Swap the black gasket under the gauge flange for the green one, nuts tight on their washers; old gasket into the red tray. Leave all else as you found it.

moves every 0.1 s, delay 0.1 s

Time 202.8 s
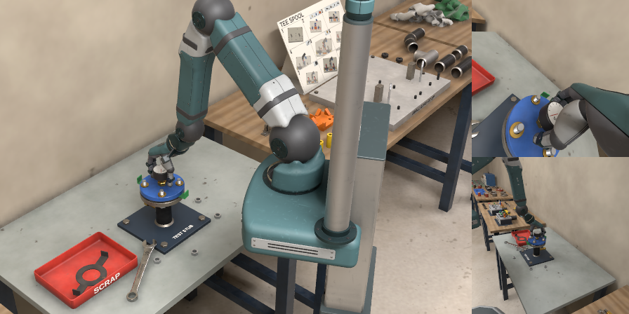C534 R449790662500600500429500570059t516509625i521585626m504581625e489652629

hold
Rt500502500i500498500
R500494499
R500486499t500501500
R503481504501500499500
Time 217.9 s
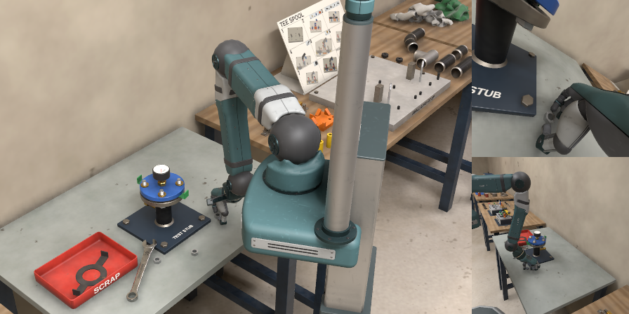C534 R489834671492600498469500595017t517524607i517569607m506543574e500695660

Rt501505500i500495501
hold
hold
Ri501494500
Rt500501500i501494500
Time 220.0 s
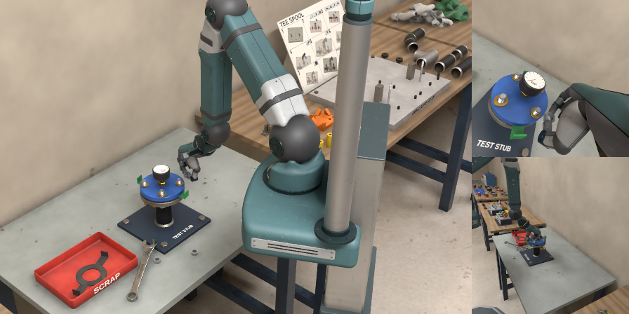C534 R466791665493600496448500586007t517530607i518560608m506544565e496652635

R489499496
hold
hold
hold
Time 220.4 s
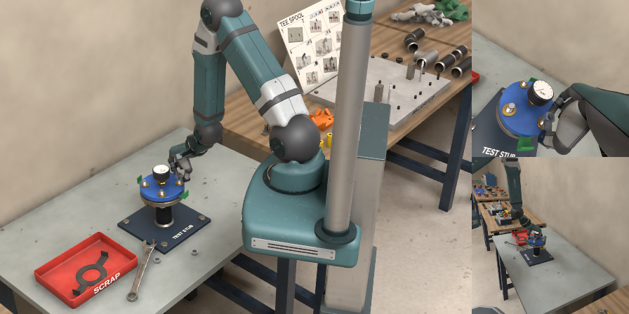C534 R461791664493600495445500584007t517530607i518560608m506544565e494652633

R500500499
hold
hold
hold
R500504500
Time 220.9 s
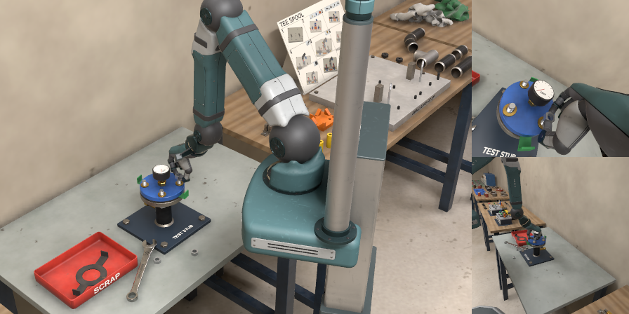C534 R461791663493600495445500584007t517530607i518560608m506544565e493652633

R500508500
R500509501
R500507501
R500504500
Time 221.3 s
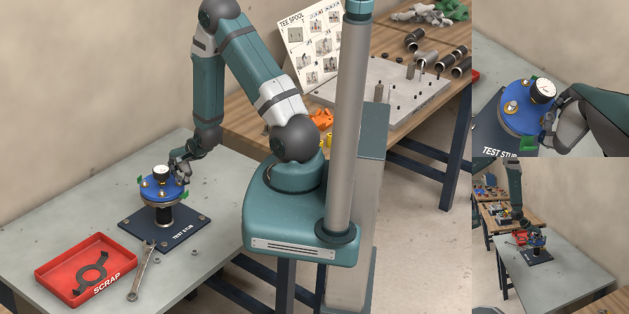C534 R461794664493600495445500584007t517530607i518560608m506544565e492654634

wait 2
R500501500t500501499i500498499
Rt501500500i500499500
Rt500498500i500502500
Rt500495501i500504500
Rt499492501i499509499m500500502
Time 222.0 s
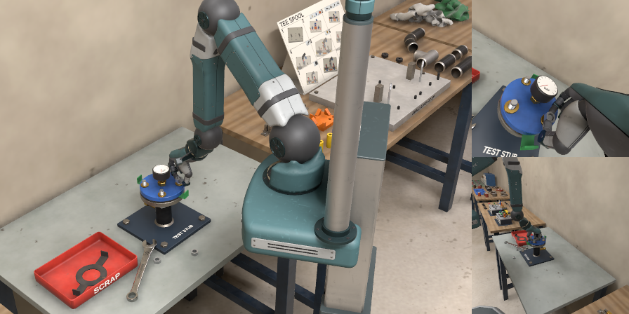C534 R461794664493600495445500584008t518530607i518561608m506544565e492655635

Ri499509500m500499505
Rt500498499i499505500m500499507
Rt500501499m500500506
R500494500m500500504
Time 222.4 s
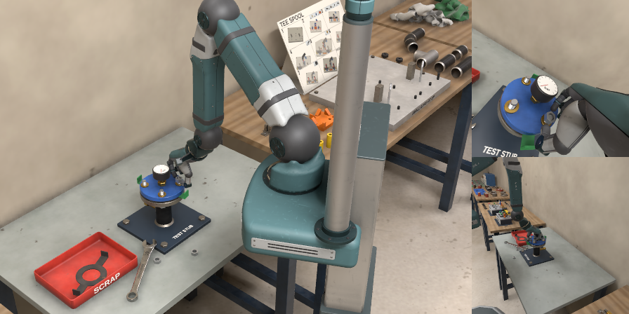C534 R461794664493600495445500584019t517522607i517570608m506543570e492655635

R500484499
R501469498500499500500
R502454495501498499500m500500501
R504447484501492495500
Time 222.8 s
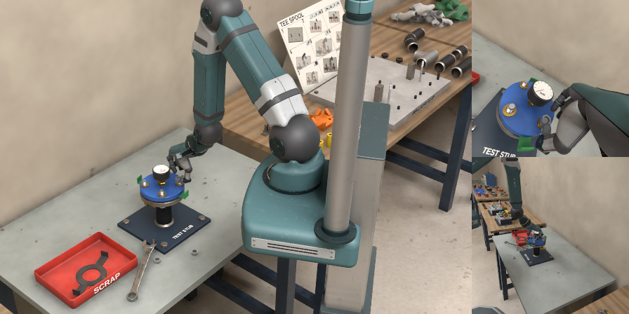C534 R461788663493600495445500584017t517524607i517570608m506543573e495650631

R509452467499482487500
R513468451498473481500
R516489441497466478500
R516514443497465479500
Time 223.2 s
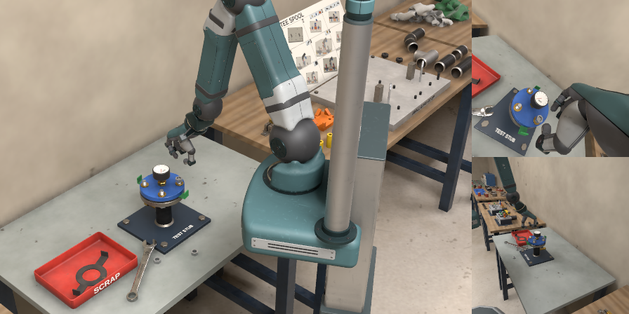C534 R466770652508600496429509570017t517524606i517570608m506543574e507633613

R513538452498469484500
R508557466501478492500
R504567481504489501500
R503570490507496508500
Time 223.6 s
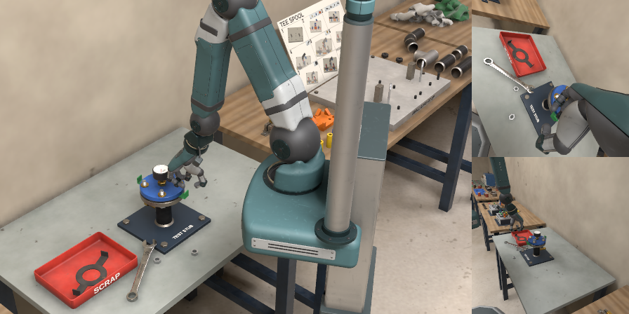C534 R472782633531595503411528535017t517524606i517570608m506543574e497637613

R503570494510498513500
R503568495511498513500
R502565495509498512500
R502555496507499509500
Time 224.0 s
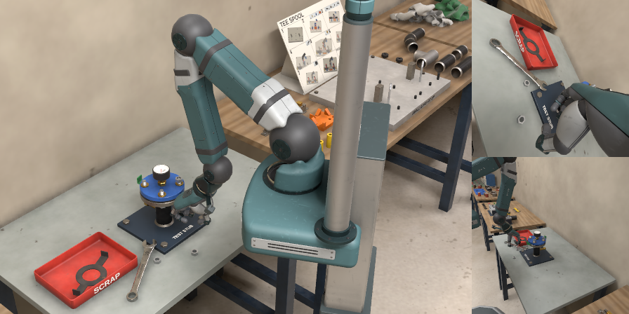C534 R473810631518597516406512533017t517524606i517570608m506543574e474670630

R502541497505499506500
R501524499503500504500
R500510499
hold
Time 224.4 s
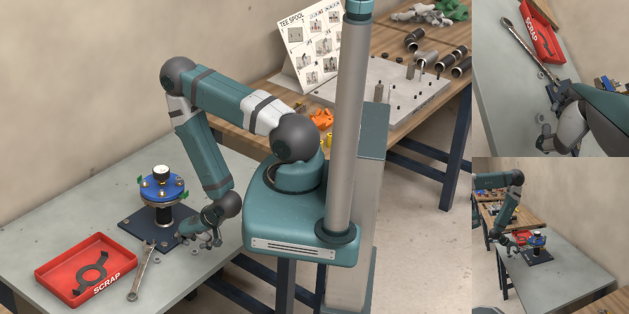C534 R473828630509597524405501532017t517524606i517570608m506543574e467695635

R500500500
hold
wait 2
R500505500
R500510500
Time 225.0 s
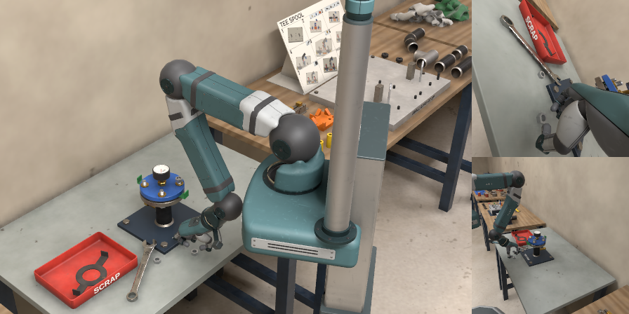C534 R473828630508597524405500532017t517524606i517570608m506543574e467697635

R500512500
R500511500
hold
hold
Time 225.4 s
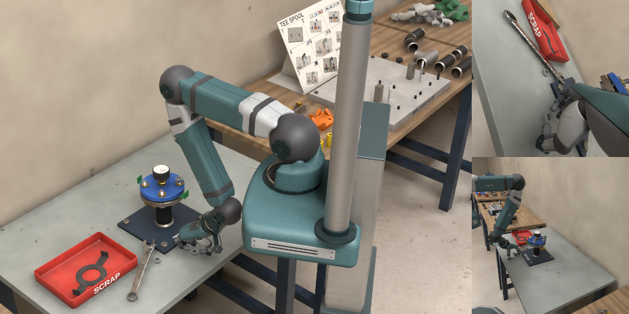C534 R473833630508597524405500532017t517524606i517570608m506543574e467701635

R500500500
hold
Rt501505500i501495500
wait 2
Ri500495500
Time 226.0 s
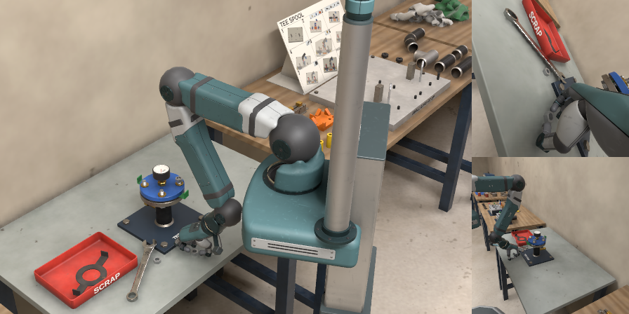C534 R473833630508597524405500533012t517527607i518566608m506543574e467702635

Rt500501500i500495500
Rt500502500i500498500
Rt499499499
Rt500501498i501499498m500500497
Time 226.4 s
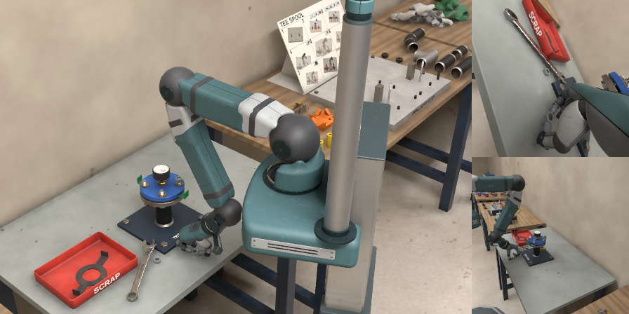C534 R473833630508597524405500533009t518529607i518563608m506543574e467702635

R500499500
R500490500t500503499i500496499m500500497
R499479501m500500497
R495463504499500498500t500502500m500500497
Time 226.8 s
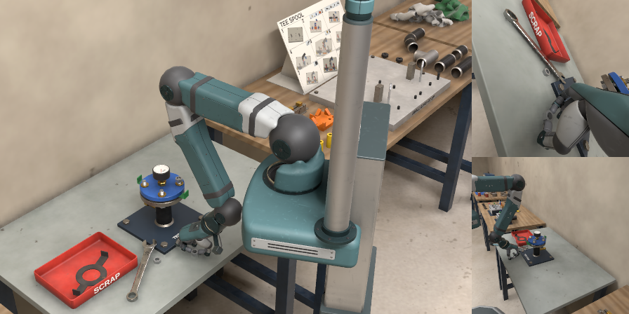C534 R473832630508597524405500532008t518530605i518562606m506544571e467700635

R491449508497500497500t500502500m500500497
R487439511497501496500i501496499m500500497
R486435513497501496500m500500497
R481437517t500502499
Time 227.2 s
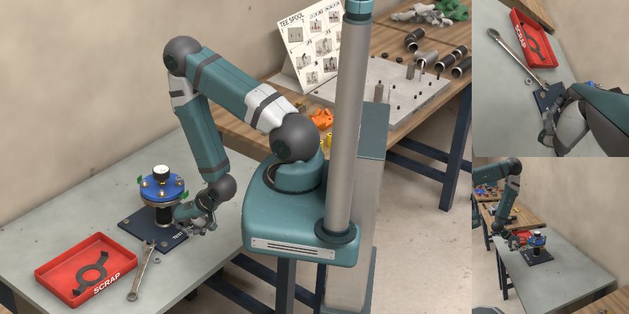C534 R470813633511597521406504533006t518531606i518561608m506544568e472675631

R475444523
R467464530502501503500
R462485535504501506500
R466498531504501505500
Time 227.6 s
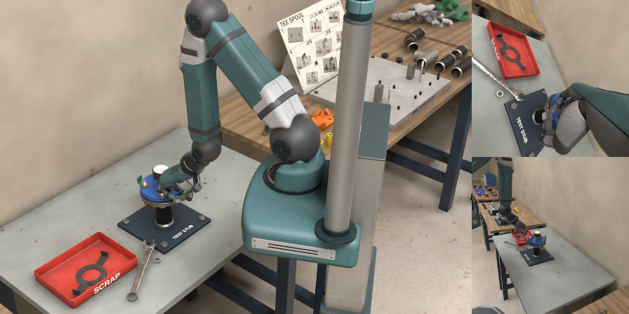C534 R460791641512597520406505534006t518531606i518561608m506544566e486650622

R476500522
R488499510
R496499503
hold
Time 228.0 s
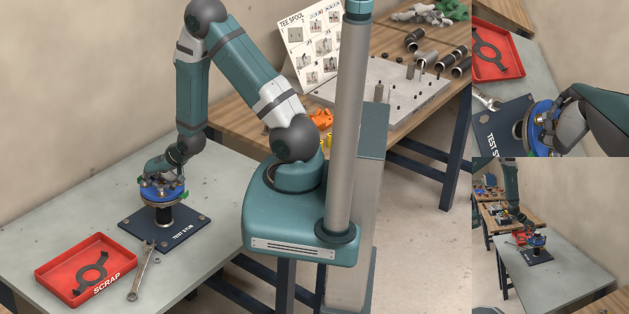C534 R450790651509597524406500535006t518531606i518561608m506544566e485651623

hold
hold
hold
R502503501500501500500
R502507503
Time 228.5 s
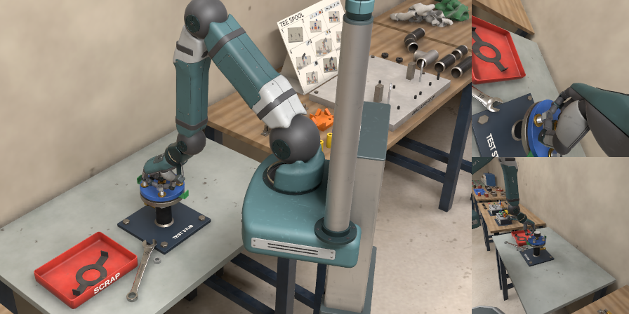C534 R450790651508597524406500535006t518531606i518561608m506544566e485651623

R502508503500501500500
R500507501
R500504500
hold
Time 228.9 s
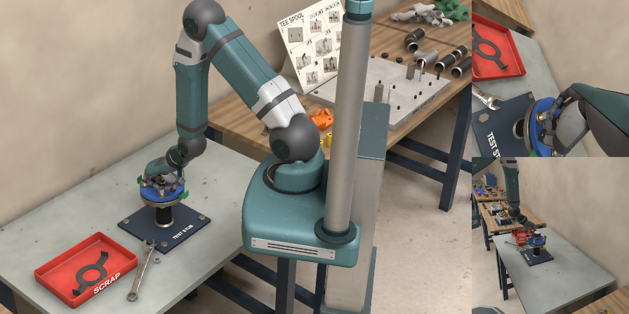C534 R450793652509597523407500536006t518531606i518561608m506544566e483654625

hold
R500501500t500501500i500498499
Rt499500500i500499500
Rt500498500i500502500
Rt500495501i500504500
Rt499489499i499512499m500500502
Rt498482506i497523507m500500505
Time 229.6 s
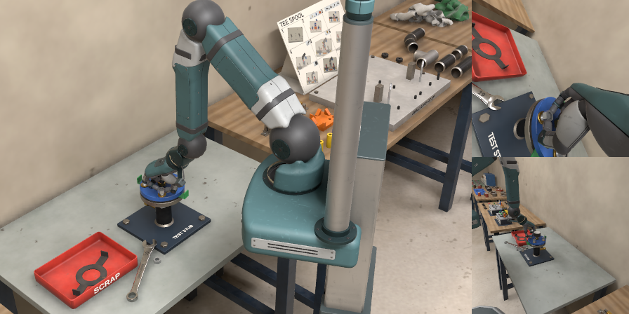C534 R450794652508597524407500536009t518529607i518563608m506544566e483654625

Rt498482513i497526517m500500506
Rt498481517i498518516m500500506
Rt502488512
Rt500493506i501505503
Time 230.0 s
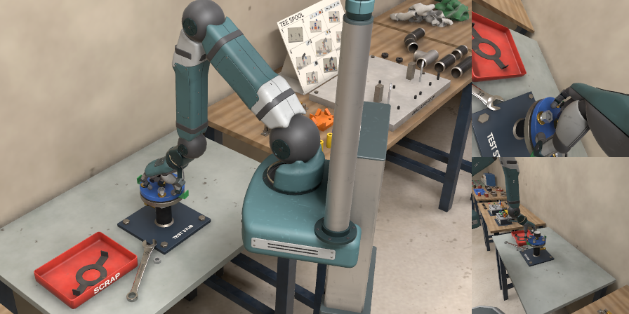C534 R450793652508597524407499536041t516509619i514587623m506543572e483654625

R500504501t500498501i502505501m500500501
hold
R500501500i502506500
R500494497t499499500
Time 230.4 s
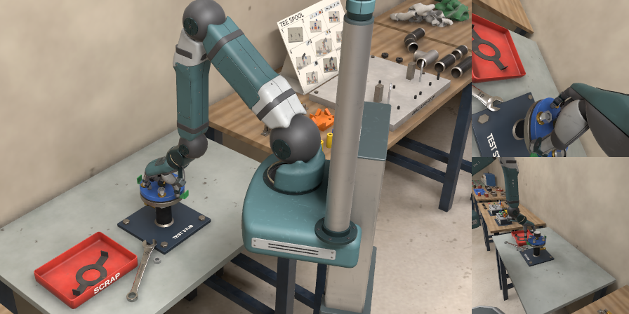C534 R450792651507597524407498536049t516502624i514590626m506543574e483654625

R499496484497499499500i502503500
R498508464496497501500i500499500
R497522448495495502500i499497500
R495529441494493502500
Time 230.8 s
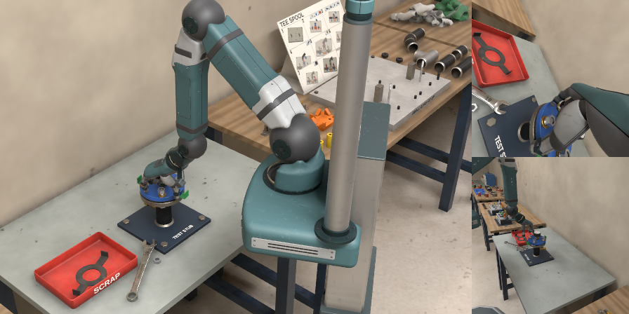C534 R450793645507598521406499534052t515501624i516595626m506543574e482653622

R494530437493492502500
R494530436493492502500
R495530435493491502500
R494531434493490501500
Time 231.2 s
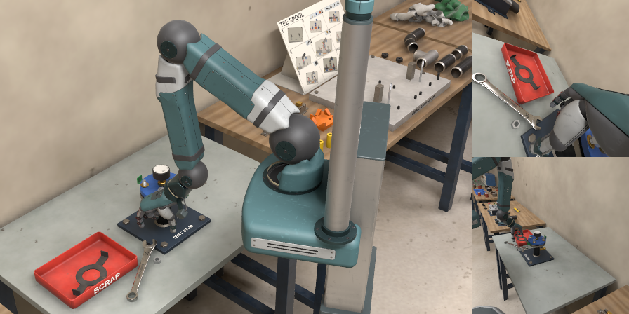C534 R448805620502599513403499524051t515501624i515592626m506543574e468664613

R494530436493490501500
R495528439493490500500
R496524449494492500500
R497517461496494500500
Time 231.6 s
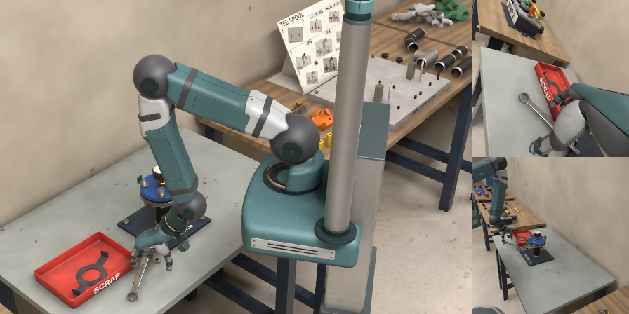C534 R446817595500600505401500511051t515501624i515592626m506543574e456678597

R498510476497496500500
R499504488
hold
hold
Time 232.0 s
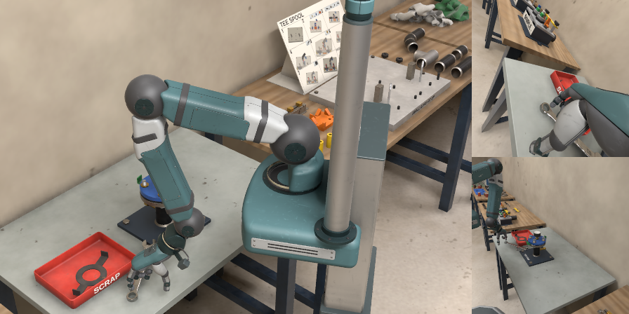C534 R445822584501600500400501504051t515501624i515592626m506543574e453683587

hold
R500500500
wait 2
R500507500
R500514500
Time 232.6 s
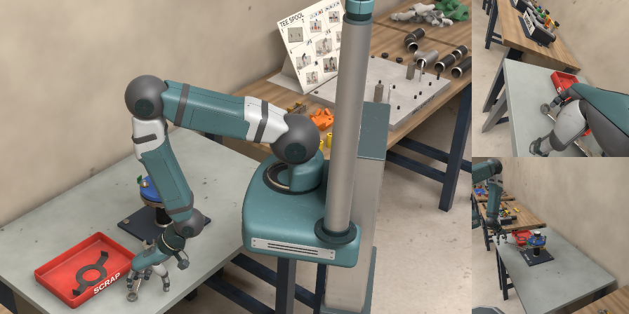C534 R445822584500600500400500504051t515501624i515592626m506543574e453683587

R502516499
R504513496500499500500
R510507489500496500500
R515503483500494500500
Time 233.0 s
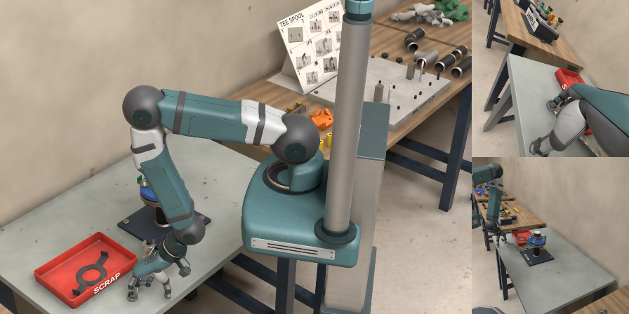C534 R446828583501600500400501503051t515501624i515592626m506543574e451689587

R517500481500494500500
R514500484500495500500
R508500490500497500500
hold
